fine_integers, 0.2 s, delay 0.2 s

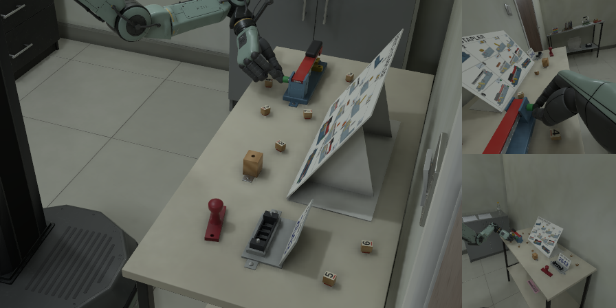R 647 303 57, 75 -12 -65, -16 -99 -1, 0, tips 19 47 148, 23 62 150, 8 53 81, -13 50 72. Base. Camera 900 -1191 911, -20 78 -60, 96 26 2
64741,30281,5748,27894,-2229,12886,0,1867,4700,14779,2312,6233,15049,834,5328,8057,-1341,5004,7163,0,0,0

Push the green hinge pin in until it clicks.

66224,30198,5761,27916,-2193,12948,0,1926,5042,14710,2346,6116,15038,834,5224,8177,-1342,4992,7262,-21,0,5
